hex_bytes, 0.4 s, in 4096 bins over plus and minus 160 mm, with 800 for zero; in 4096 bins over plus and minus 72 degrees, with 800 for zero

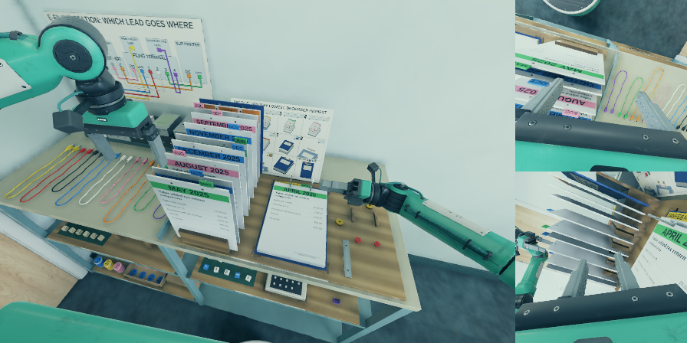R 212 510 453, -97 2 26, 15 86 49, 40. L -260 300 344, 0 100 0, -99 0 16, 110. Base. Camera 679, 0 70 71, 100 0 0

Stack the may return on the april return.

6614D2A8C80B7F9638B51800800800800800800000800800800
